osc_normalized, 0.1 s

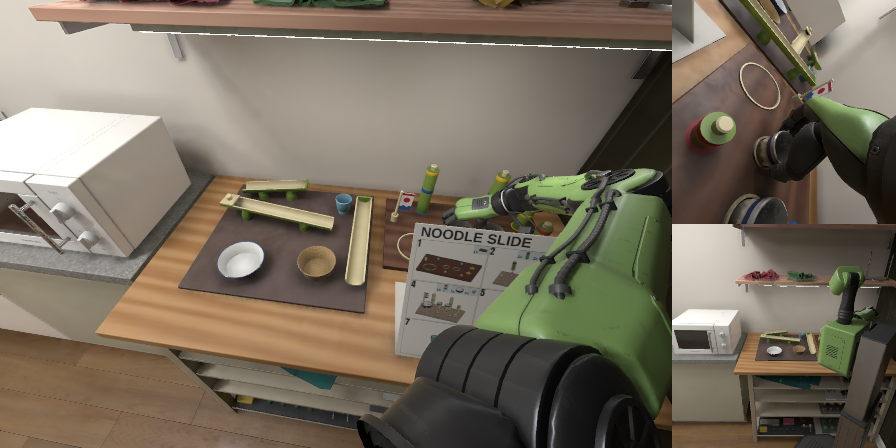R 321 -700 58, 18 -27 -94, 84 55 1, 50, tips 15 13 124, 24 77 125, 6 77 125, -11 43 56. Base. Head -40 45. Camera 113 -53 643, 54 -45 -70, -64 -77 0

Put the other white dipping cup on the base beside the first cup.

[0.000, -0.001, 0.032, -0.003, 0.005, 0.052, -0.21, 0.000, -0.020, 0.000, 0.000, 0.024, 0.000, 0.000, 0.027, 0.000, 0.000, -0.007, 0.012, 0.000, 0.000, 0.000, 0.000, 0.000]
